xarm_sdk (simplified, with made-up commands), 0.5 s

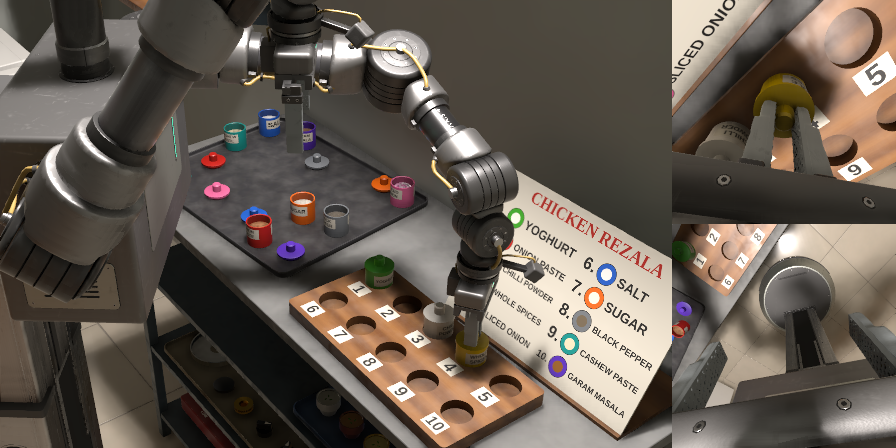R 315 24 498, 0 0 -100, 0 -100 0, 110. L 581 99 78, 0 0 -100, -31 -95 0, 16. Base. Camera 418 -1132 1110, -4 83 -56, 100 4 0
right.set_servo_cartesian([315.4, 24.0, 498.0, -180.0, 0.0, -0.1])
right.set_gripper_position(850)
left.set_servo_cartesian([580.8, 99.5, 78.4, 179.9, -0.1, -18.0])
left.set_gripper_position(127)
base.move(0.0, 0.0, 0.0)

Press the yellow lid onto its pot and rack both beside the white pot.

right.set_servo_cartesian([315.8, 24.1, 498.0, -180.0, 0.0, -0.1])
left.set_servo_cartesian([580.0, 100.3, 84.1, 180.0, -0.1, -18.0])
left.set_gripper_position(266)
base.move(0.1, 0.0, 0.0)
